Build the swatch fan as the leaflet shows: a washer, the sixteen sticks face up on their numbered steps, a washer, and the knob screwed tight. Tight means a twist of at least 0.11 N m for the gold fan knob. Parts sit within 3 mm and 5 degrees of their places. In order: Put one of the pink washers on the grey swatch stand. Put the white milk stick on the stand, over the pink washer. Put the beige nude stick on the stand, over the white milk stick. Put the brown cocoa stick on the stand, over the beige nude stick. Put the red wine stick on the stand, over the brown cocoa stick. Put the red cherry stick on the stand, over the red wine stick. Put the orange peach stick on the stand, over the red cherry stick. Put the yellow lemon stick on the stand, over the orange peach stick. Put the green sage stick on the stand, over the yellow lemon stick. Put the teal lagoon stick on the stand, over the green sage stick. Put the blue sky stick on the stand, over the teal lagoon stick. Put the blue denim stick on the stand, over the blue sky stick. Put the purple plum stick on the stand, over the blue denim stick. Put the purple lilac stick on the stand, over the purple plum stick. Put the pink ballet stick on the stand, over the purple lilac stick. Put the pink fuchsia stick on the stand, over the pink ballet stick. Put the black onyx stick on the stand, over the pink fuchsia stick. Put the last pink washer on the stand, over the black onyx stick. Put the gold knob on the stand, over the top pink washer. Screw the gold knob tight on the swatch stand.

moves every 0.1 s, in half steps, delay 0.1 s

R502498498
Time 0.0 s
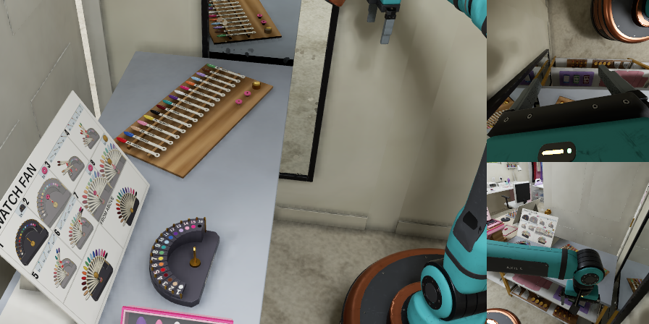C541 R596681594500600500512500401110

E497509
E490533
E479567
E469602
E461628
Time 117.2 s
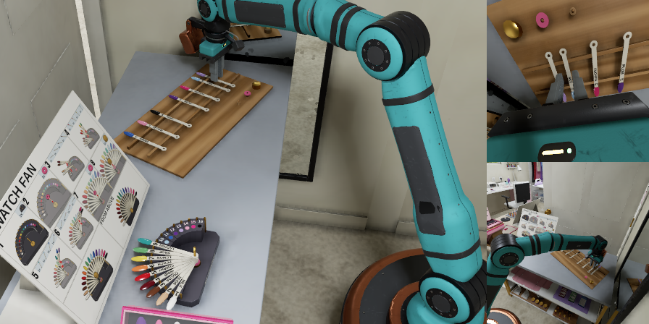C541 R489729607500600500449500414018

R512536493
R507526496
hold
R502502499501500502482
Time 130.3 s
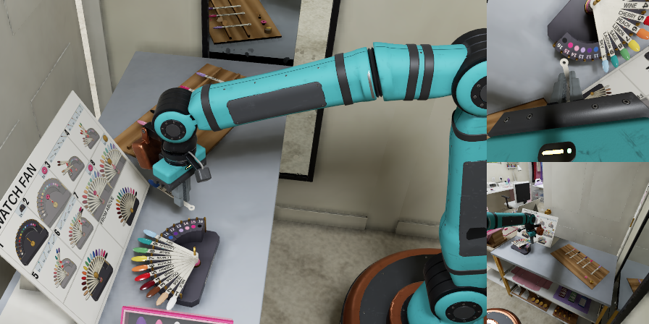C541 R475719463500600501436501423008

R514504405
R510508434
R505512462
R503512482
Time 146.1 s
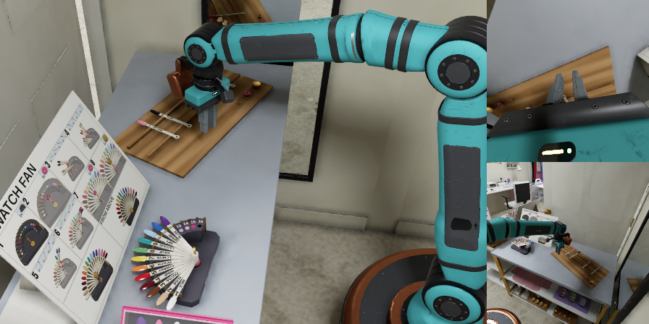C541 R485719537500600499435499424018

R515498652503488500500
R515498652502486499500
R514498651502486499500
R514498652502488499500
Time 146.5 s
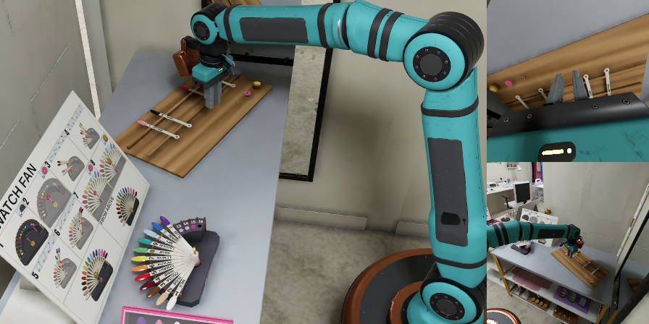C541 R488719563500600499441499419018

R513496650503488500500
R515498650503490501500
R515498649503492501500
R514500645502494499500
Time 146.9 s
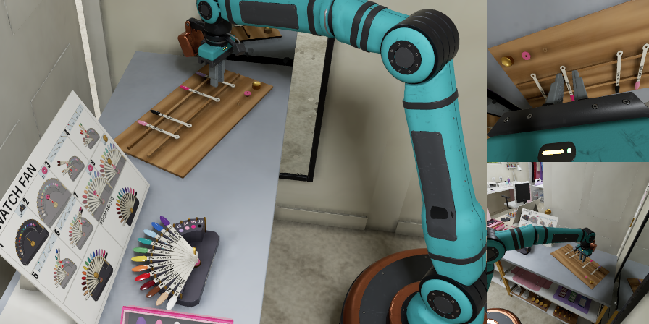C541 R490719588500600500447500415018

R513504638500496500500
R511518613
R508536575
R506544538503498501500
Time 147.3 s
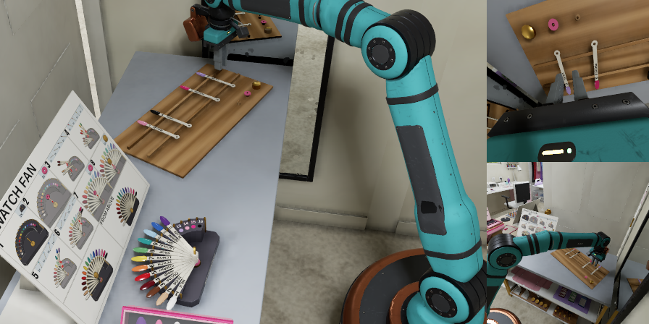C541 R491721611500600499449499414018

R503544512
R504530502
R502516499
hold
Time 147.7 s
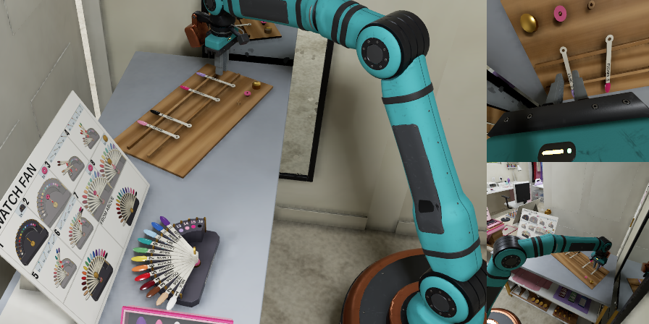C541 R492728614500600500449500414018

hold
hold
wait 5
R508504493
R515512489
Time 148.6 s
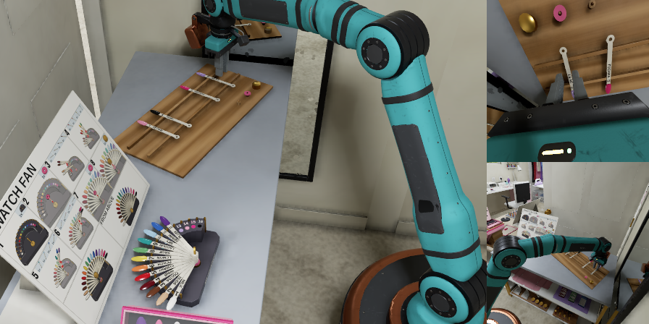C541 R492729614500600500449500414018

R520528486
R521536488
R516536491
R509524495
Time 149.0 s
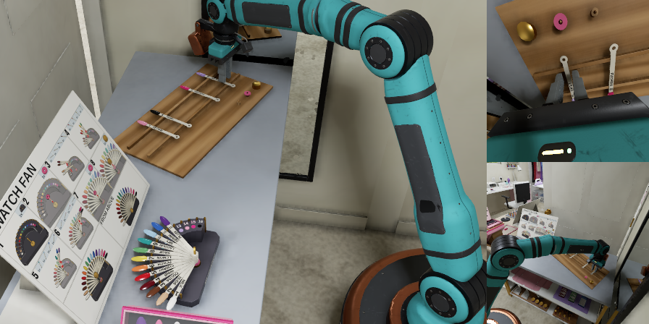C541 R494734612500600500449500414018

R503512498
R502502499500500500482
hold
hold
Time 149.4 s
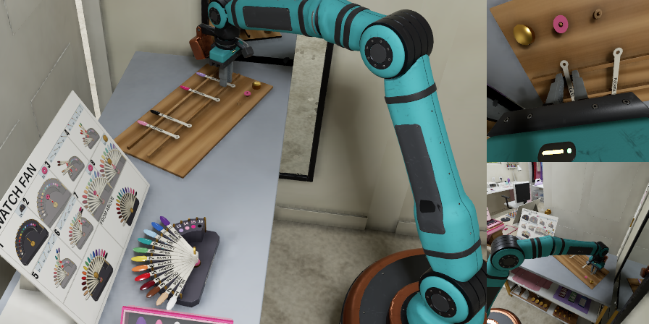C541 R495736612500600500449500414008

hold
R502496499
R502484499
R501466497
R501436490
R500412477
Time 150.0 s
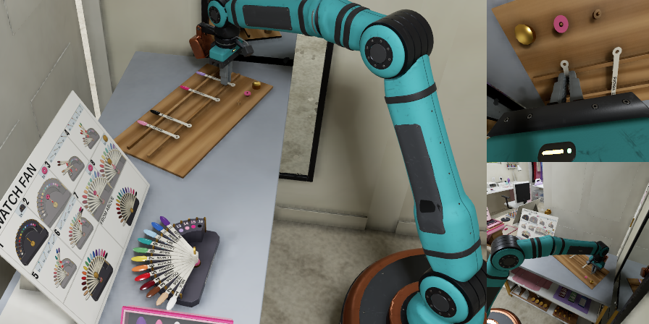C541 R495735612500600500449500414008

R498412445500502500500
R494426411500504500500
R491456378500508500500
R488478360500510500500
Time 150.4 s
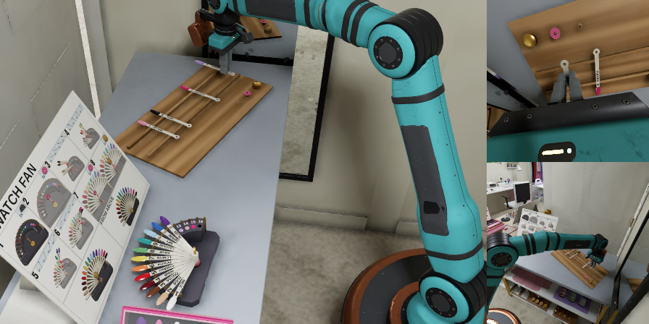C541 R494720602500600500448500414008

R488492350498512501500
R488496347498514501500
R488496347498518501500
R488496345500518500500
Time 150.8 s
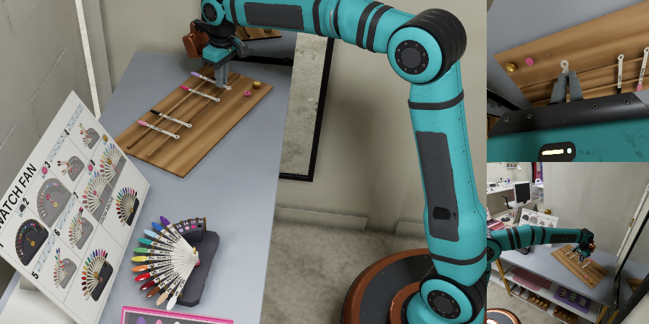C541 R492719580500600501443500418008

R487496346500520500500
R488498345498518501500
R488498347497520500500
R489498348497518500500
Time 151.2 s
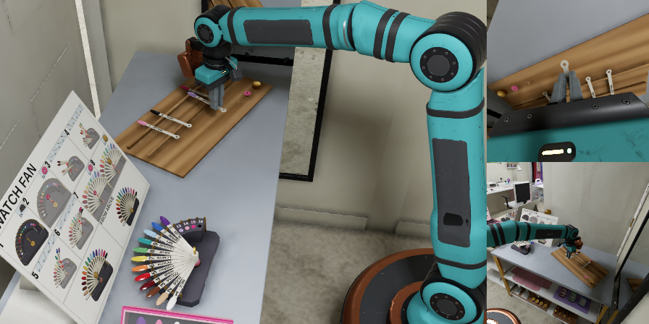C541 R489719551500600501433501425008

R486496347499520501500
R486496346499518501500
R488496346499520501500
R489498346499518499500
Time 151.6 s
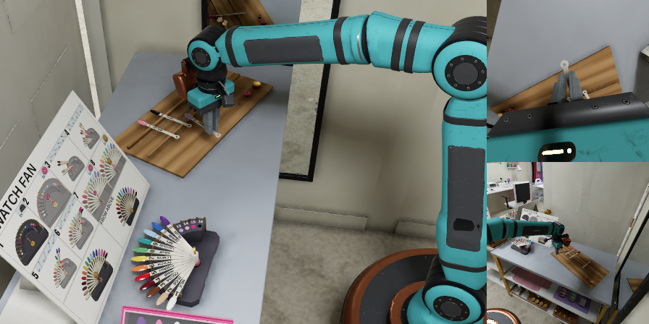C541 R487719529500600501426500433008

R488498346500520500500
R487498345500518500500
R487496346499518502500
R488496346497518500500
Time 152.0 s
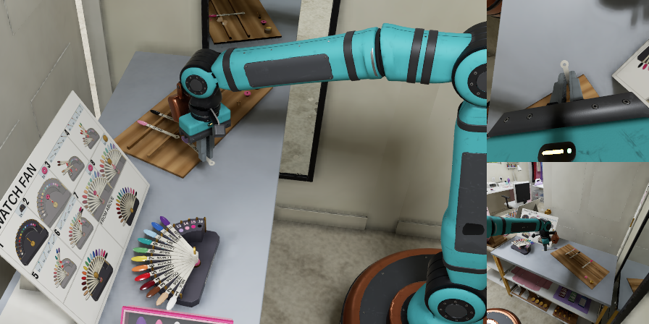C541 R485719503500600501419501441008

R487496346497518501500
R486498345497516501500
R486498346497512501500
R487498351498508499500
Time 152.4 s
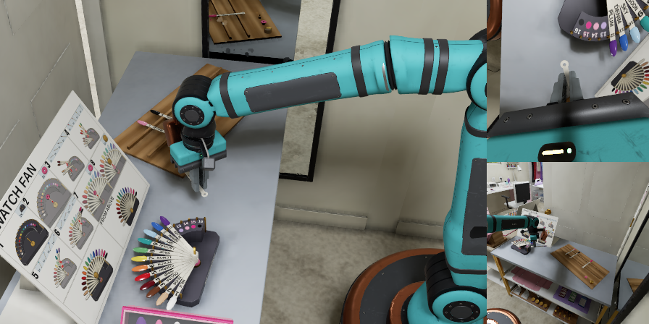C541 R482719474500600501413500451008

R490498366
R490500388500504500500
R494504418
R493508444
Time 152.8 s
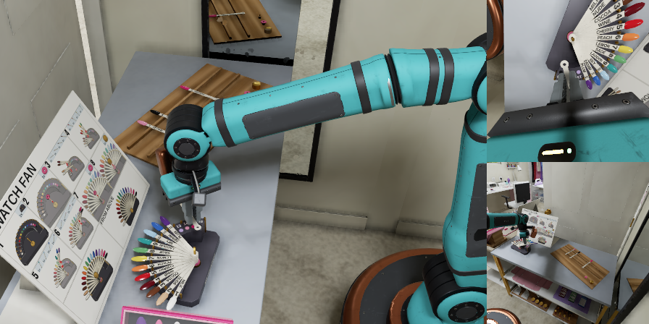C541 R480719454500600501412501453008

R496512469497500501500
R498512486
R501508494
hold
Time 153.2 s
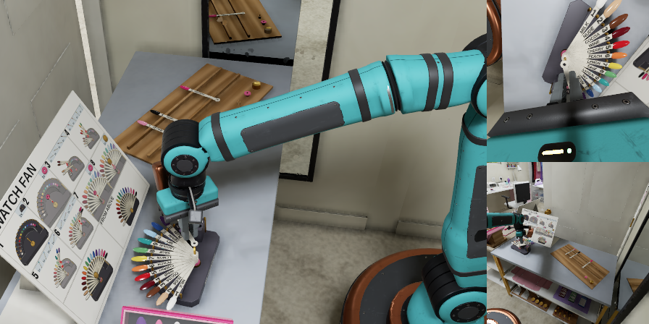C541 R479721447500600500411500454008

hold
hold
R502498501
hold
hold
R501498503
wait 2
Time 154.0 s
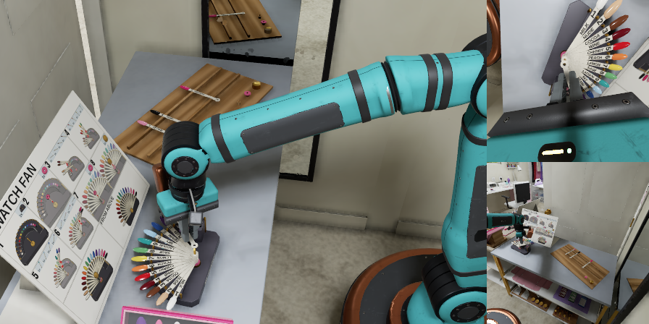C541 R479722446500600500411500454008

hold
R503500499505500503500
R503502499511500506500
R503504499
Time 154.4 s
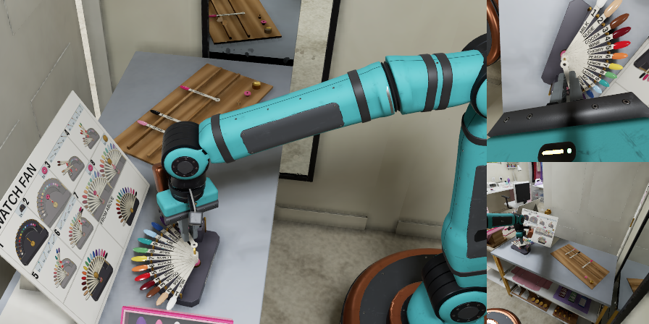C541 R479722447499600501411500454008

R503508499
R502514501
R502518501
R502522501
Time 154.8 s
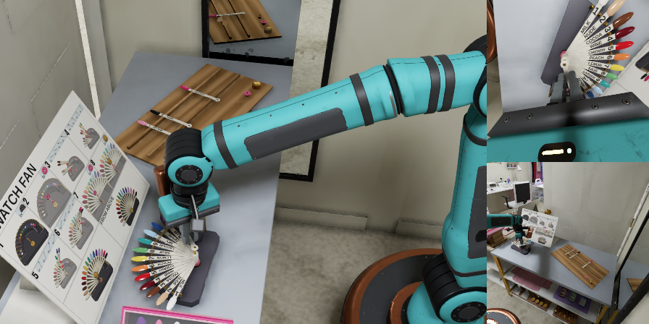C541 R479724447498600505411500454008

R502524501
R502518501
hold
hold
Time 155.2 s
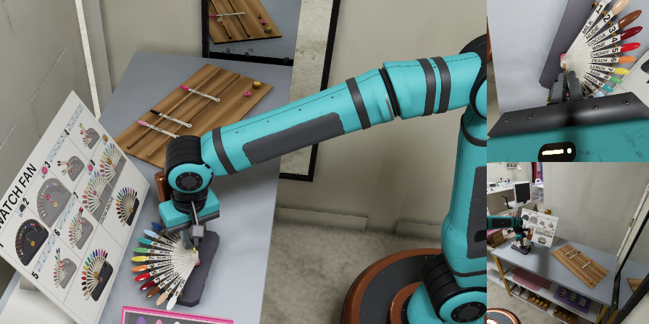C541 R479728447498600505411500454008

hold
R503498499500500500510
R503498499500500500507
hold
hold
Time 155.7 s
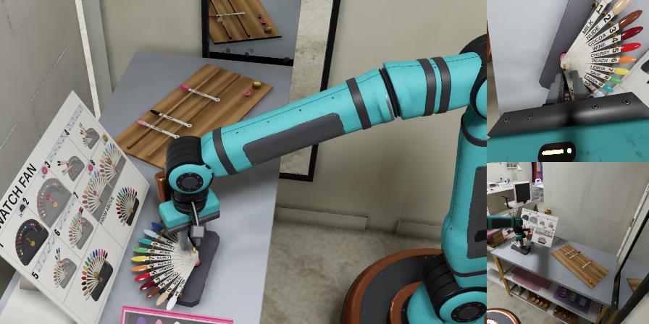C541 R480728447497600505411500454015

R500490500
R500476500
R499460506
R498448521
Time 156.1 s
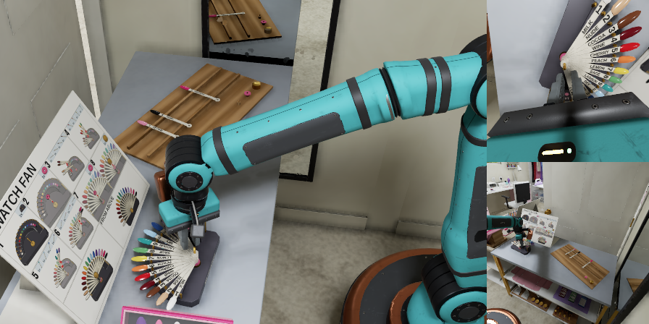C541 R479727447497600505411500454015

R490450549500498500503
R483466586500494500500
R473484617500488500500
R468494640500484500500
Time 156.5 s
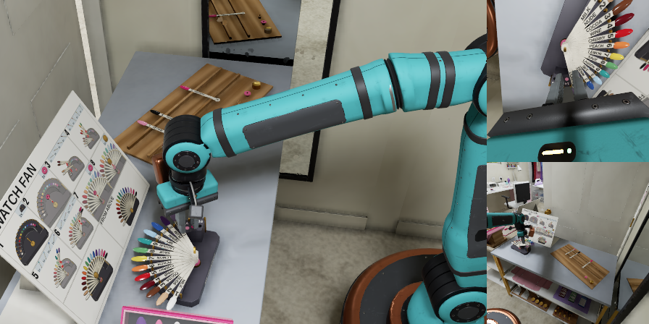C541 R478719453497600504412500453018

R467496649498478499500
R469498651498474499500
R467498652498472499500
R466498651500472500500
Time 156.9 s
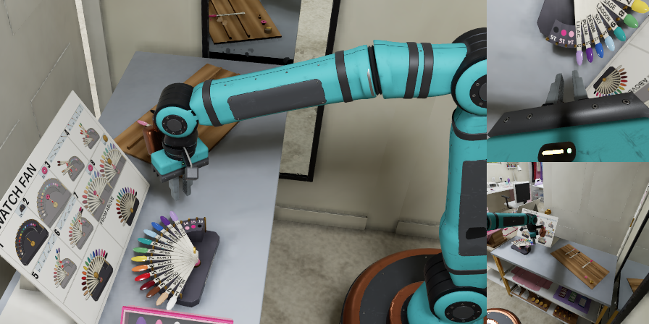C541 R472719477498600503418500443018

R465496652501470498500
R467498651501470498500
R467498651500470497500
R467498650499470499500
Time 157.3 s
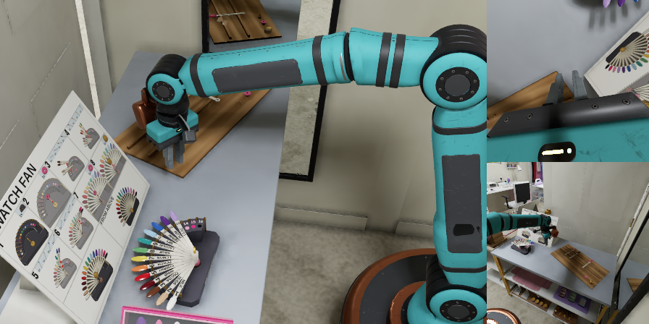C541 R466719503498600502429500430018

R465498650499472499500
R467498649499472498500
R467500646502476499500
R469504638502482499500
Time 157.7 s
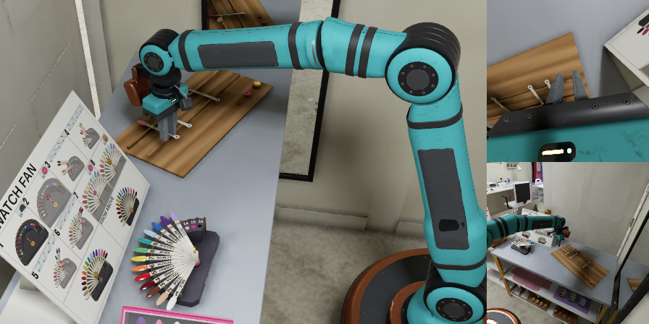C541 R460719529499600500442499419018

R474516613502488499500
R485534578
R494544541
R499544514
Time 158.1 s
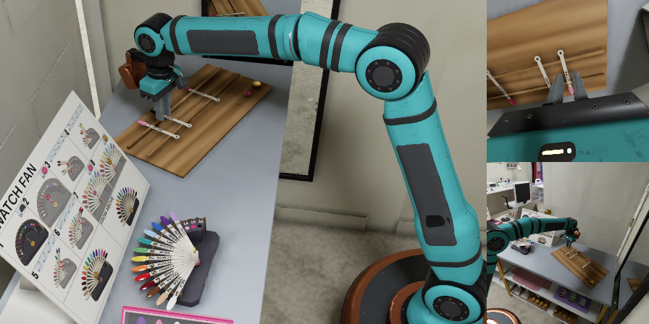C541 R455723550500600500449500414018

R499532503
hold
hold
R502498499
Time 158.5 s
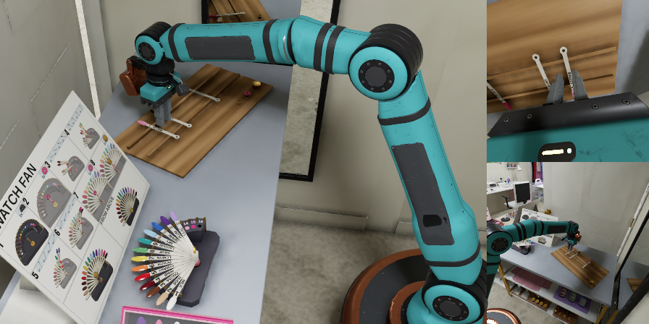C541 R455728551500600500449500414018

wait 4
R502496496
hold
hold
hold
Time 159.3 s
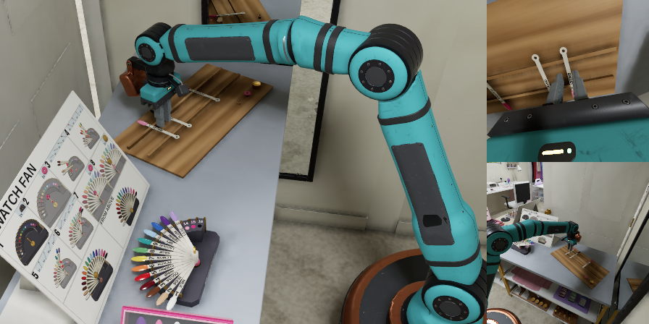C541 R455729551500600500449500414018

hold
R509504495
R515512491
R521528488
R520536486
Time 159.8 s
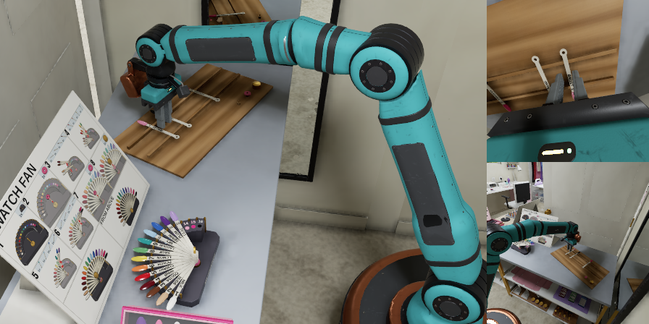C541 R456730550500600500449500414018

R513536490
R506526494
R503512498
R502504499500500500482
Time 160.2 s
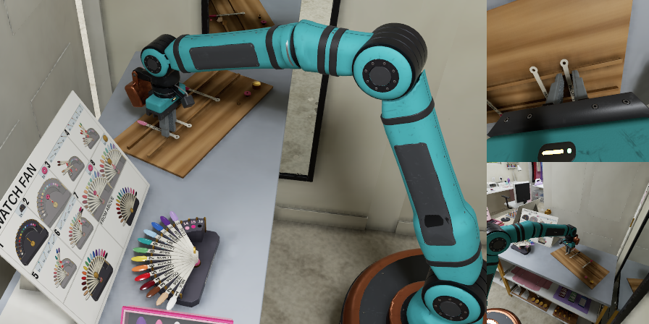C541 R458736549500600500449500414018

hold
hold
R502498499
R502496499
R502484499
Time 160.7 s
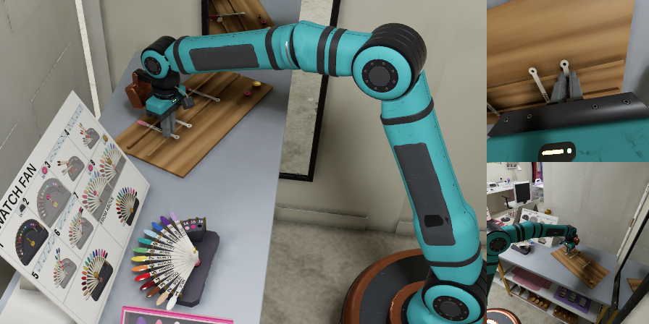C541 R458736549500600500449500414008

R503464498
R505432488
R508410474501502502500
R514412441501508502500
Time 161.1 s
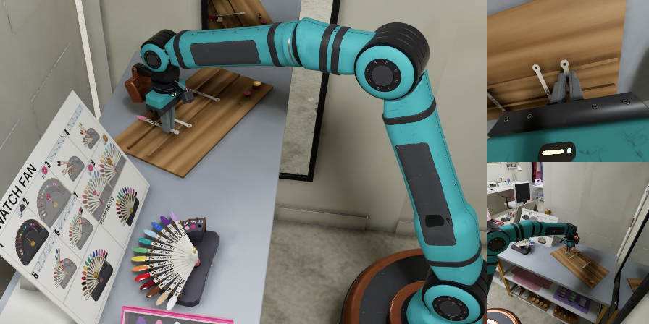C541 R458730548500600500449500414008

R522430408500514500500
R527458376500524500500
R533480360500530500500
R535492350498536501500
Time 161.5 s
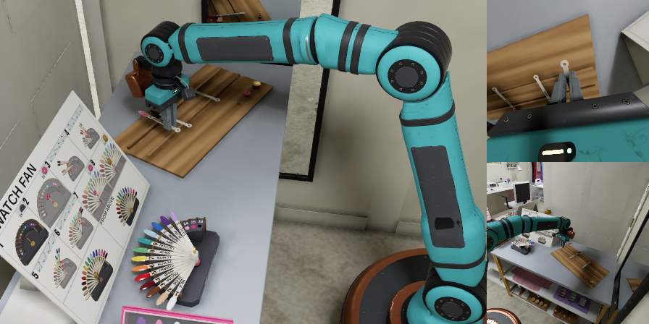C541 R462719533500600501441501419008

R536496346498538501500
R536498345497540500500
R537498345499540499500
R536498346499542499500
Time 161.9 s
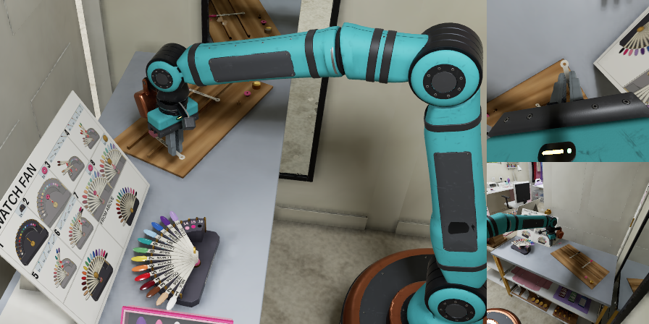C541 R467719507500600501425500434008

R534496345500540500500
R534496344499540502500
R534498344499540502500
R535498346497536501500
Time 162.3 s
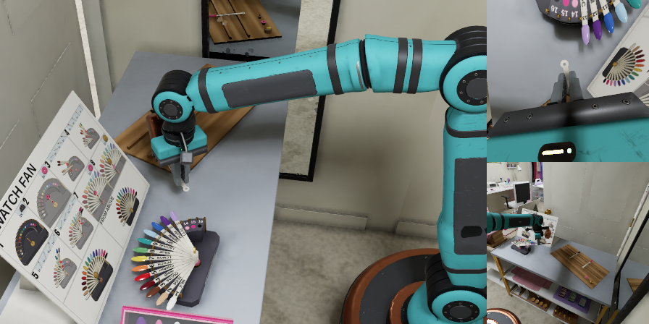C541 R473719481500600501411500454008

R534498350498530499500
R531498366498520499500
R525500384498512499500
R520504414498506499500
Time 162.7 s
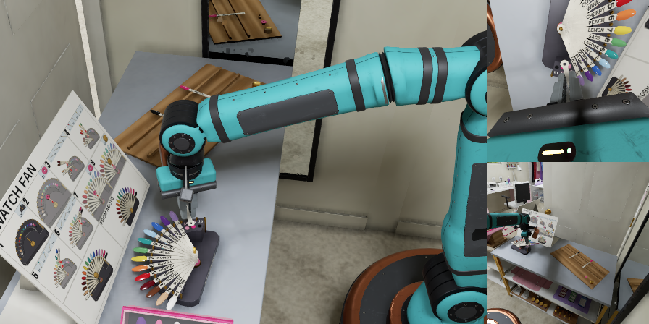C541 R478719457500600501405500470008

R514510442
R508512467
R505512485
R502508494
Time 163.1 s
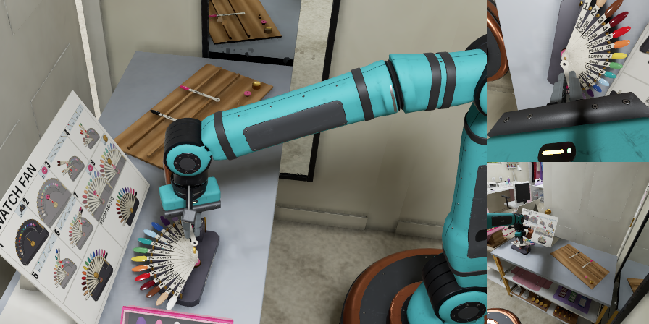C541 R481721447500600500404500471008

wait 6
R502498501
hold
hold
R502500501
hold
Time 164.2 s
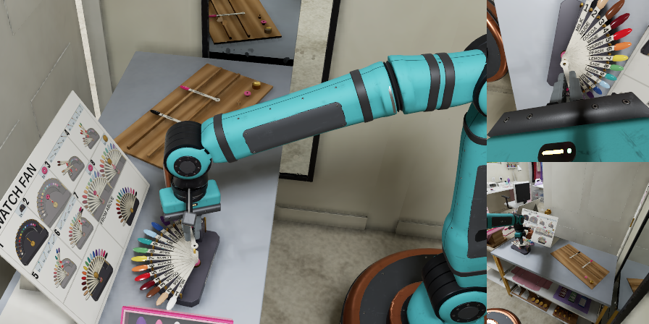C541 R481722447500600500404500471008

R502504501
R502508501
R502512501
R500516500
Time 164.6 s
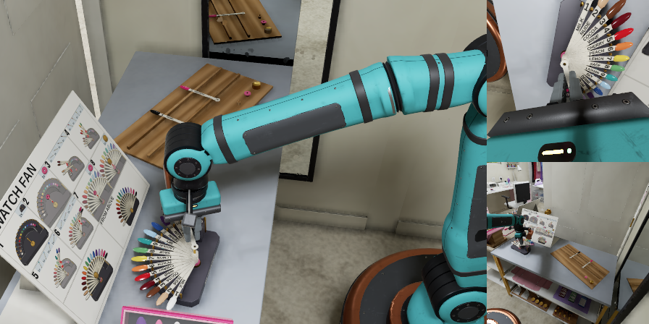C541 R481723447500600500404500471008

R500520500
R500522500
R502516501
hold
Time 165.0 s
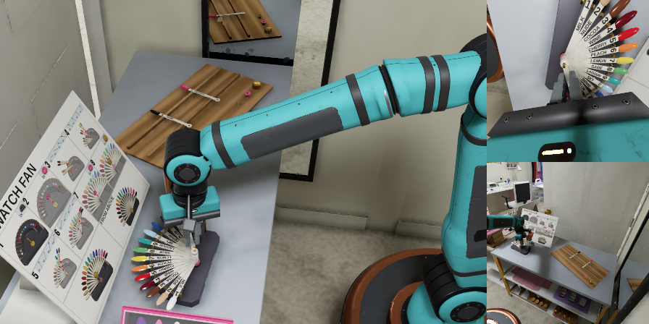C541 R480727447500600500404500471008

hold
hold
R502498499500500500510
R502498499500500500507
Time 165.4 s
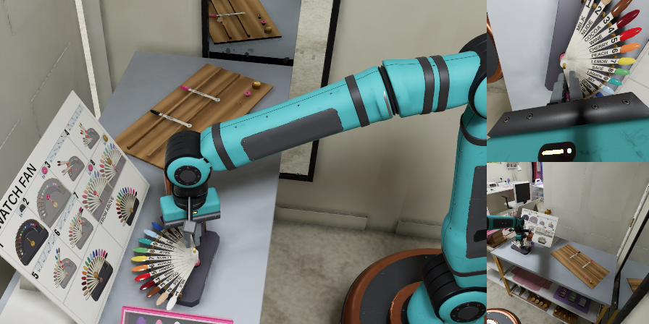C541 R480728447500600500404500471008

hold
R502498501
R502496501
R502484501
R501470502
